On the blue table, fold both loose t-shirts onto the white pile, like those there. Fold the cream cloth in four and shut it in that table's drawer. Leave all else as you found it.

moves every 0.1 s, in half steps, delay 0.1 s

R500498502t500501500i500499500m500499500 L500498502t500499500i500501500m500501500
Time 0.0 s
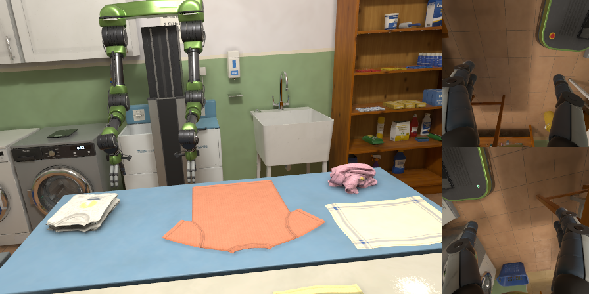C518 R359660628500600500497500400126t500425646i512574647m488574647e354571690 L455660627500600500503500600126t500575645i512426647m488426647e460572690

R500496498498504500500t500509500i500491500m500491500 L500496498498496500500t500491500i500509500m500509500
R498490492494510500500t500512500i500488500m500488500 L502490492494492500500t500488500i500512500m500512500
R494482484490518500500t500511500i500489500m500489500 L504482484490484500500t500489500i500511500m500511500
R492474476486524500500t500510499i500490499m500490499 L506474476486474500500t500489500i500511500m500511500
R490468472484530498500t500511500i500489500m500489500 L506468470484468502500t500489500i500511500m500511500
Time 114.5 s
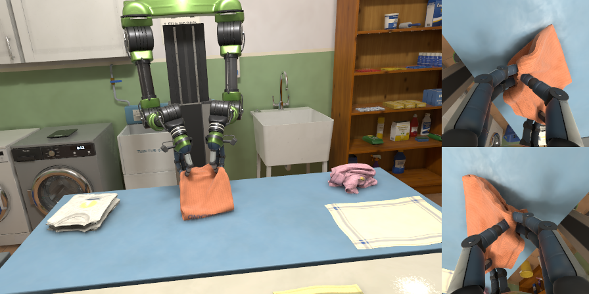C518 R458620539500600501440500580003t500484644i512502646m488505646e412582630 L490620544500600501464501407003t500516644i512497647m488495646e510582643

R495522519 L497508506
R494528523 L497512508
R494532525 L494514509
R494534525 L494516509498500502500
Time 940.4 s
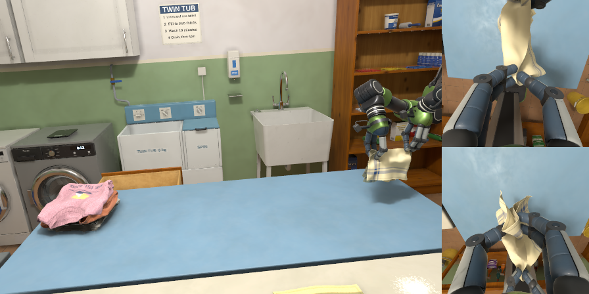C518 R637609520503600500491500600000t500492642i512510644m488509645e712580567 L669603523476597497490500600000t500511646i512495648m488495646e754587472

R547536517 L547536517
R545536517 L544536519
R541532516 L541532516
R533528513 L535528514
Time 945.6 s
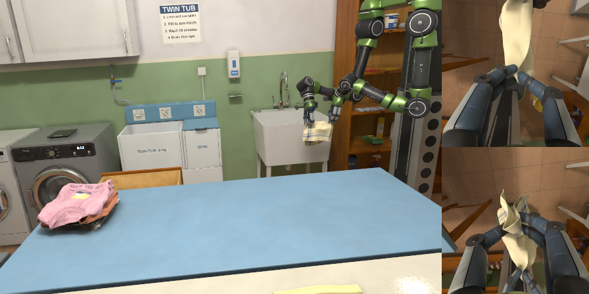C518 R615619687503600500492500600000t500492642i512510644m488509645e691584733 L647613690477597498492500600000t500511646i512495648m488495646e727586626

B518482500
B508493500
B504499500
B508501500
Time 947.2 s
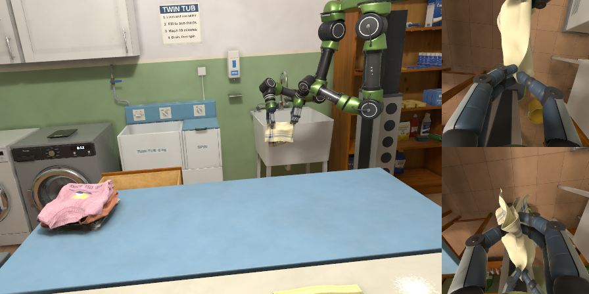C518 R561619690503600500493500600000t500492642i512510644m488509645e634584735 L592613693477597499492500600000t500511646i512495648m488495646e670586629

B561497500
B561498500
B561498500
B559498499
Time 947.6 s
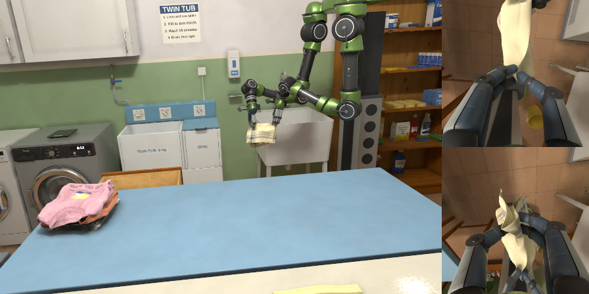C518 R534619690503600500493500600000t500492642i512510644m488509645e607584734 L566613692477597498492500600000t500511646i512495648m488495646e643586628

B557498499
B555498500
B552498500
B548498499
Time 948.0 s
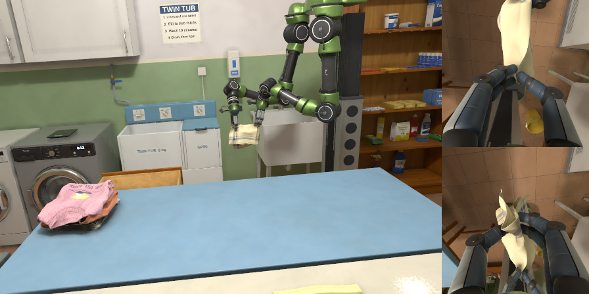C518 R510619689503600500493500600000t500492642i512510644m488509645e584584734 L541613691477597499493500600000t500511646i512495648m488495646e619586627

B543498499
B538499500
B533499500
B528499500
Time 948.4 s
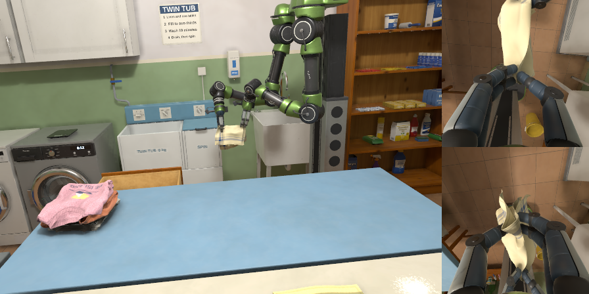C518 R491619689503600500493500600000t500492642i512510644m488509645e567584733 L523613691477597499493500600000t500511646i512495648m488495646e602586626

B522499500
B516499500
B510499500
hold
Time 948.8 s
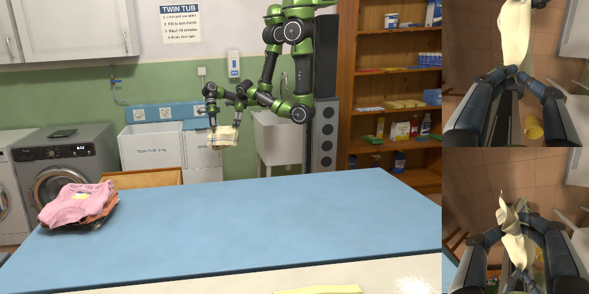C518 R483619688503600500493500600000t500492642i512510644m488509645e559584733 L514613691477597499493500600000t500511646i512495648m488495646e595586626

hold
hold
hold
hold
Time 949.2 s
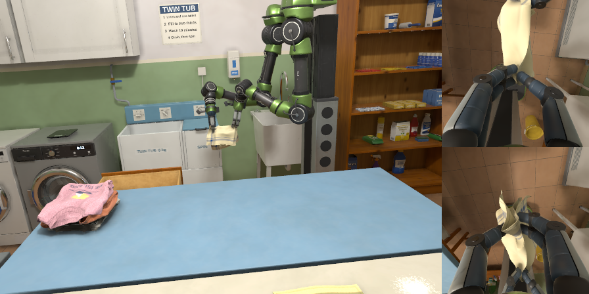C518 R483618689503600500493500600000t500492642i512510644m488509645e559584733 L515613691476597499493500600000t500511646i512495648m488495646e595586626

hold
hold
hold
hold
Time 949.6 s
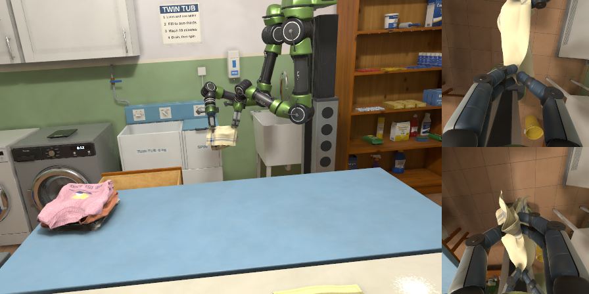C518 R482619689503600500493500600000t500492642i512510644m488509645e559584733 L514613691477597499493500600000t500511646i512495648m488495646e595586626

hold
hold
hold
hold
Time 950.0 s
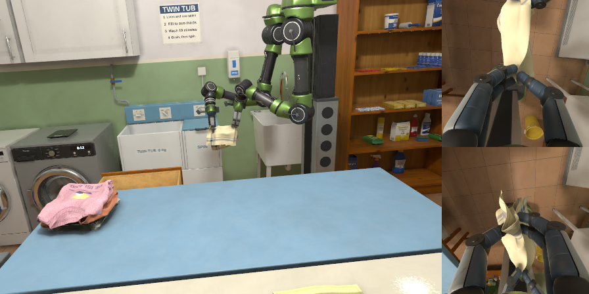C518 R483619689503600500493500600000t500492642i512510644m488509645e559584733 L514613691477597499493500600000t500511646i512495648m488495646e595586626

hold
B500499504
B501497510
B502494517
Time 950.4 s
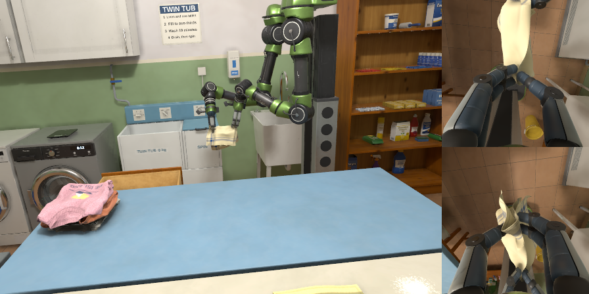C518 R482619688503600500492500600000t500492642i512510644m488509645e558584733 L514613690477597498492500600000t500511646i512495648m488495646e595586627

B503492524
L500500502 B504490531
B505488537
B506487543
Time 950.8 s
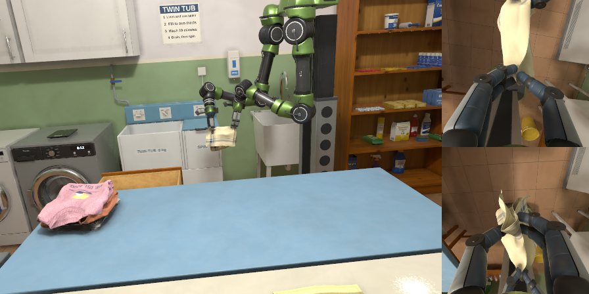C518 R481619682503600501484500599000t500492642i512510644m488509645e552584733 L512613687477597497484500599000t500511646i512495648m488495646e599586630

B507485549
B508483554
B508481559
B509480564
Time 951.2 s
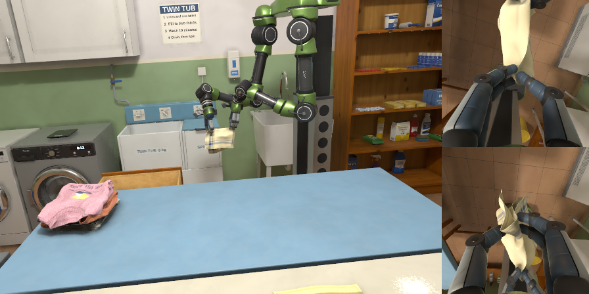C518 R480619669503600501470500595000t500493642i512510644m488509645e542584731 L510613679478597493469500595000t500511646i512495648m488495646e604586637

B510479569
B510478573
B511477576
Rm500482491 B511475579
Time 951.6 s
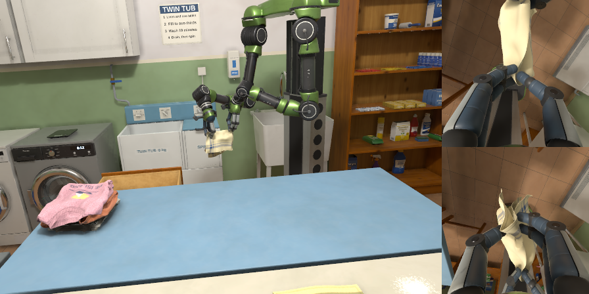C518 R481619652503600502450500587000t500493642i512510644m488510645e528584725 L508613668480597489450500587000t500511646i512495648m488495646e610586647

B512475581
B512474583
B512474584
B512474585
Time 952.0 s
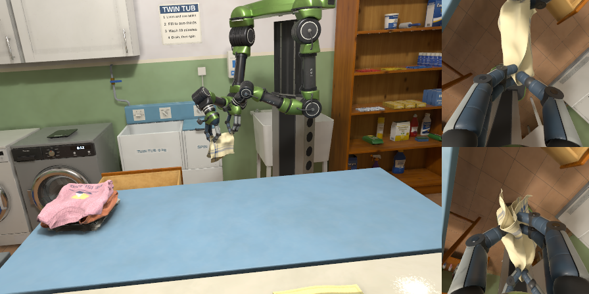C518 R487619633502600502430500572000t500493641i512510644m488510645e515584715 L509613655483597484430500572000t500511645i512495648m488495646e613586660

B513474585
B513474584
B512474583
Ri500485493 B512475582
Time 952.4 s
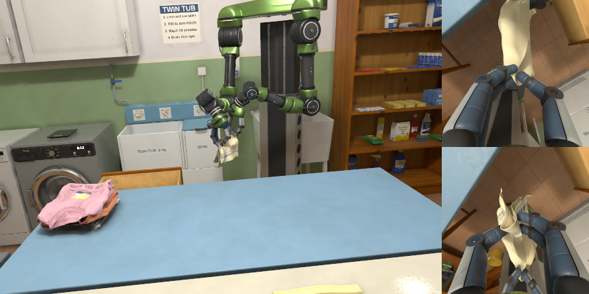C518 R498619615501600503415500552000t500493641i512510644m488510645e504584702 L514613643488597480414500552000t500510645i512495648m488495646e613586673

B511476580
B511476577
B510477574
B510478571
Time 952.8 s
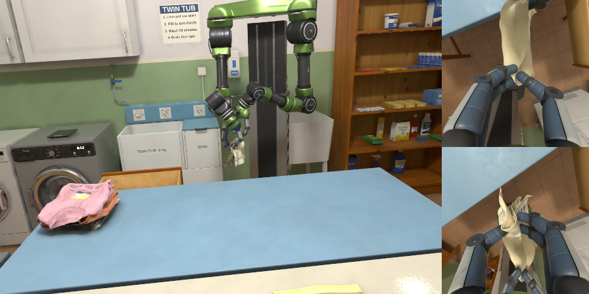C518 R512619602501600503405500530000t500493641i512510644m488510645e497584688 L521613632493597478405500530000t500510645i512495648m488495646e610586685

B510480566
B509481561
Li500513494 B508482557
B507484552
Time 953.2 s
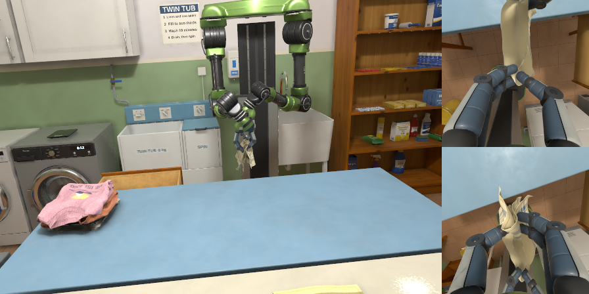C518 R525619594500600503401500511000t500493641i512510644m488510645e495584675 L528613625497597477401500511000t500510645i512495648m488495646e606586694

B506486545
B505488539
B504489533
B503491527
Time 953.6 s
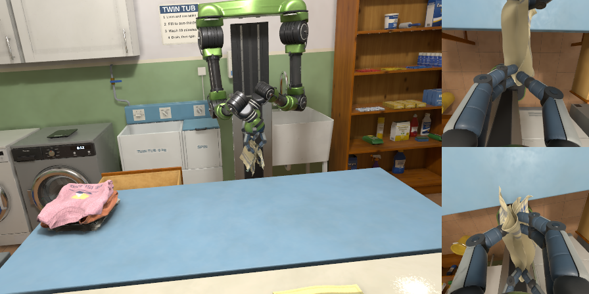C518 R535619590500600503400500498000t500494641i512510644m488510645e494584667 L534613621500597477400500497000t500510645i512496648m488495646e602586699

B502494520
B502496513
B501498506
B498496502
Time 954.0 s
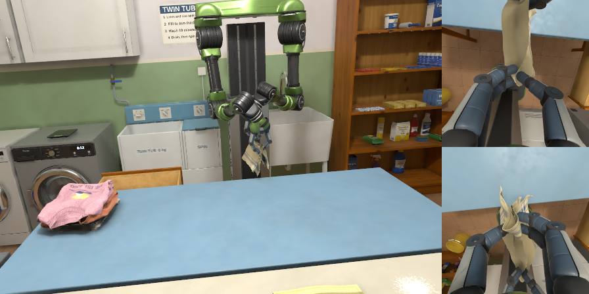C518 R539619588500600503400500492000t500494641i512510644m488510645e494584665 L536613620502597477400500492000t500510645i512496648m488495646e600586701

B493488500
B488477500
B482466500
B477457500
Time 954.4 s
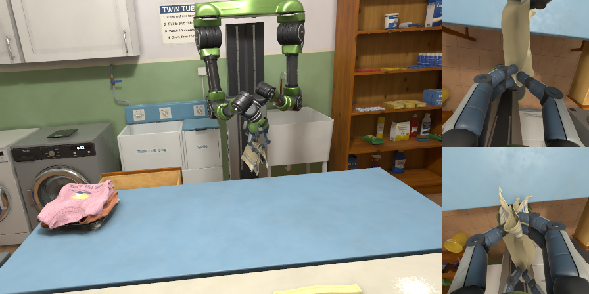C518 R534619591499600503400499492000t500494641i512510644m488510645e485584669 L531613623501597477400499492000t500510645i512496648m488495646e591586705

B473450500
R496498502 B471446500
B470443501
B470444501
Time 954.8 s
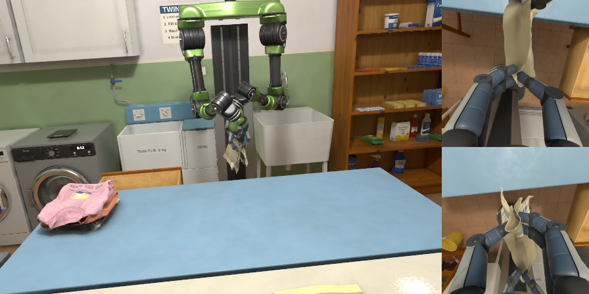C518 R509618602500600503400500492000t500494641i512510644m488510645e461584679 L506613633502597476400500492000t500510645i512496648m488495646e567586716

B471446500
B473450500
B477457500
B481466500
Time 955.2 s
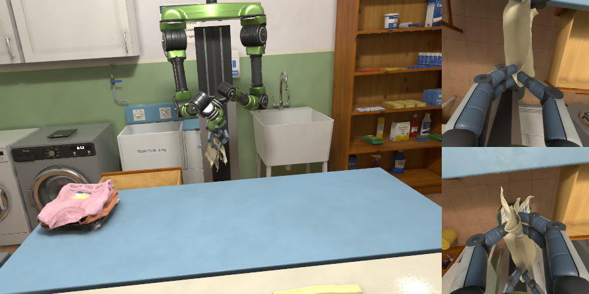C518 R486619612500600503400500492000t500494641i512510644m488510645e438584689 L483613644502597477400500492000t500510645i512496648m488495646e545586726

B487475500
B492486500
B498494500
B500493500
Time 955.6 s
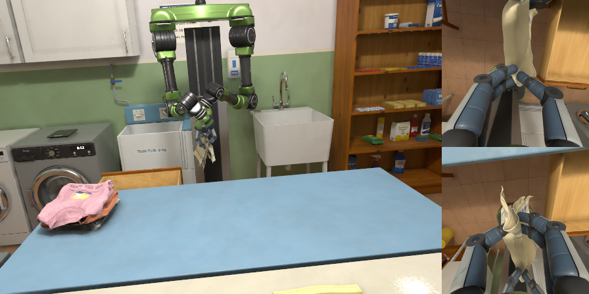C518 R476618617500600503400500492000t500494641i512510644m488510645e431584692 L473613648502597476400500492000t500510645i512496648m488495646e537586729

B501485500
B500476500
B500468500
B500460500
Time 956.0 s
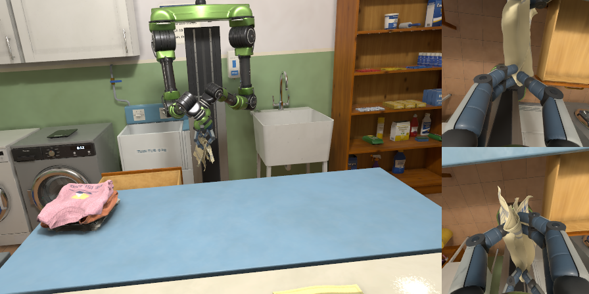C518 R470619615499600503400499492000t500494641i512510644m488510645e421584691 L468613647501597477400499492000t500510645i512496648m488495646e528586728

B500452499
B500447499
B500443500
B500439500
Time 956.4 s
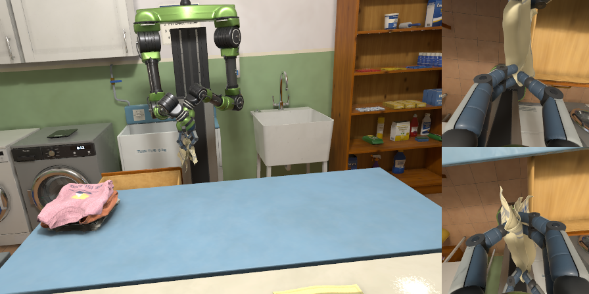C518 R448619614500600503400500492000t500494641i512510644m488510645e399584689 L445613645502597477400500492000t500510645i512496648m488495646e506586726

B500436499
B500434499
B500433500
B500434500
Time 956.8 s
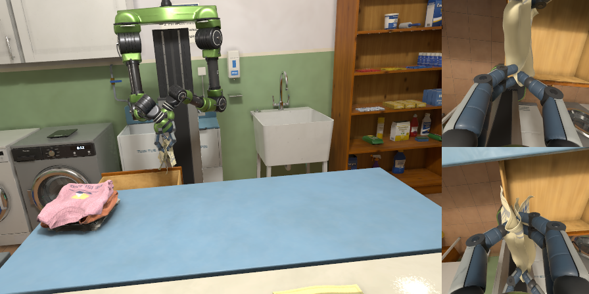C518 R420619612500600503400500492000t500494641i512510644m488510645e371584687 L417613643502597477400500492000t500510645i512496648m488495646e477586724

B500436499
B500439499
B500443500
B500448500
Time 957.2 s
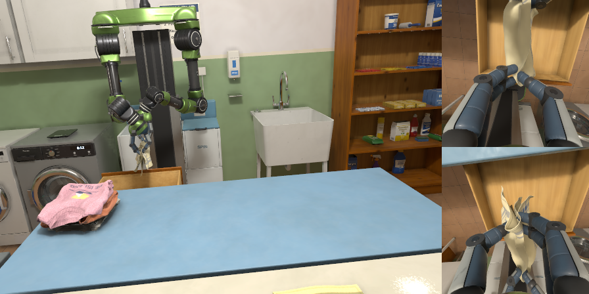C518 R392619609500600503400500492000t500494641i512510644m488510645e344584685 L389613641502597477400500492000t500510645i512496648m488495646e451586722

B499454499
B499461499
B500468500
B501476500
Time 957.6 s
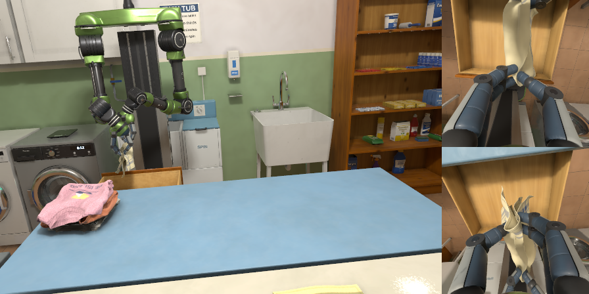C518 R372619608500600503400500493000t500494641i512510644m488510645e326584684 L370613640502597477400500492000t500510645i512496648m488495646e433586721

B500485500
B500494500
hold
hold
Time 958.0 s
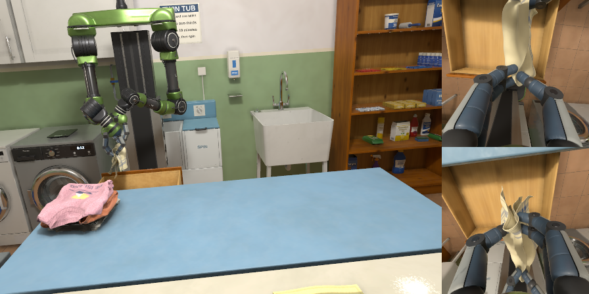C518 R367619608500600503400500493000t500494641i512510644m488510645e323584684 L364613639502597477400500492000t500510645i512496648m488495646e429586721

hold
hold
hold
hold
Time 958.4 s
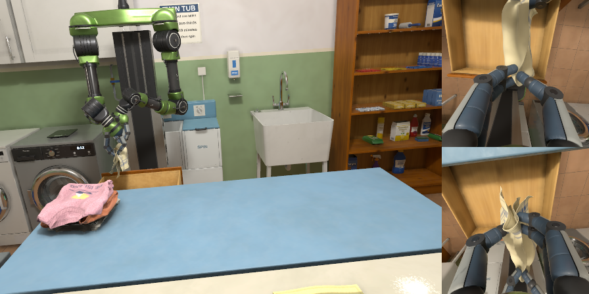C518 R368619608500600503400500493000t500494641i512510644m488510645e323584684 L365613639501597477400500492000t500510645i512496648m488495646e429586720

hold
hold
hold
hold
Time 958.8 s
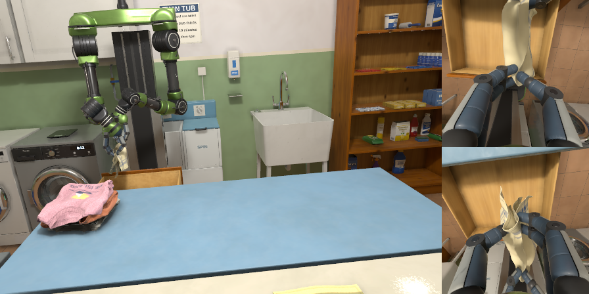C518 R368619608500600503400500493000t500494641i512510644m488510645e323584684 L365613639502597477400500492000t500510645i512496648m488495646e429586720

hold
hold
hold
hold
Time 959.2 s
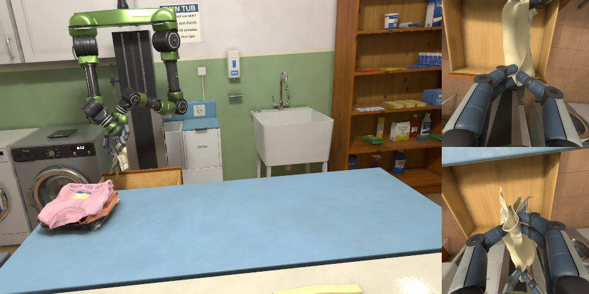C518 R368619608500600503400500493000t500494641i512510644m488510645e323584684 L365613639502597477400500492000t500510645i512496648m488495646e429586720

R500500502 L500500502
R500506502e500508498 L500506502e500508500
R500520502e500520498 L500520502e500520500
R500536502e500536498 L500536502e500536500
R500550502e500548500 L500550502e500548500
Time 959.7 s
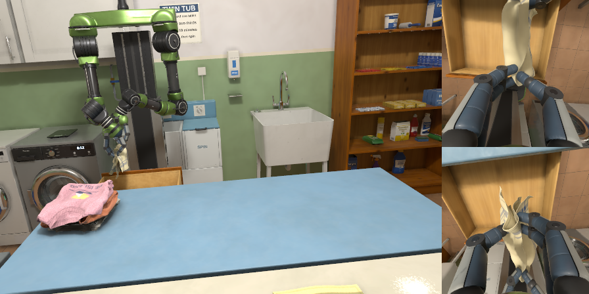C518 R368621608500600503400500493000t500494641i512510644m488510645e323586684 L365616639502597477400500492000t500510645i512496648m488495646e429589720

R500564502e500554502 L500564502e502554502
R500562502e500556500 L500564502e502556502
R500562502e500556500 L500562502e502556502
R500554502e500556498 L500554504e500556500
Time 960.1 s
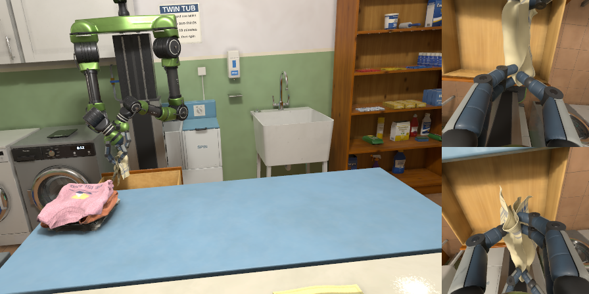C518 R368631608500600503400500493000t500494641i512510644m488510645e322595684 L365626639502597477400500492000t500510645i512496648m488495646e429597721

R500554502e500556498 L500554504e500556500
R500552502e500556498 L500554502e500556500
R500554502e500556498 L500554502e498556498
R500556502e500556498 L500556502e500556500
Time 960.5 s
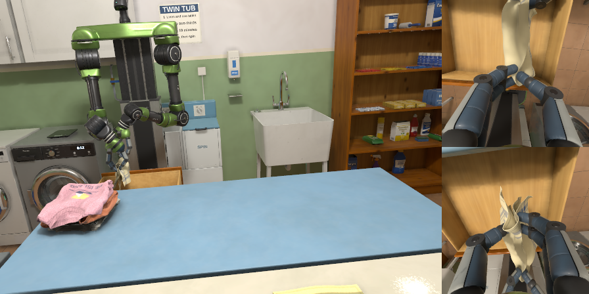C518 R368640608500600503400500493000t500494641i512510644m488510645e322604684 L365635639502597477400500492000t500510645i512496648m488495646e430606721

R500554502e500556498 L500554502e498556498
R500556502e500556498 L500556502e500556500
R500554502e500556498 L500554502e500556500
R500552502e500556498 L500552502e498556498
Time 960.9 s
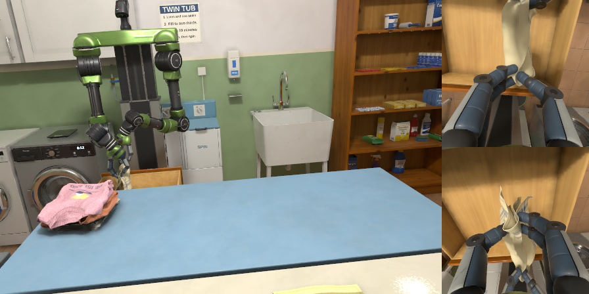C518 R368649608500600503400500493000t500494641i512510644m488510645e322613684 L365644639502597477400500492000t500510645i512496648m488495646e430615721

R500546502e500556496 L500546502e498556498
R500534500e502548496 L500534502e496550496
hold
hold
